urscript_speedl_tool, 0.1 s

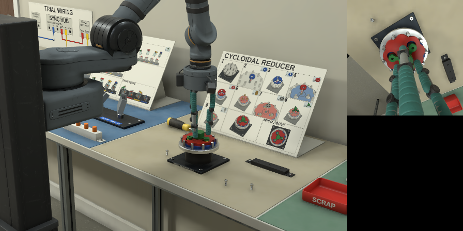R 83 552 1492, 1 100 0, 48 0 87, 39. Base. Camera 655, 0 32 95, 100 -1 0

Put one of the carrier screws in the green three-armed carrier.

speedl(in_tool([0.021, -0.001, -0.110, 0.00, 0.00, -0.09]), a=5)
rq_move(177)
set_base([0.000, 0.000, 0.00])
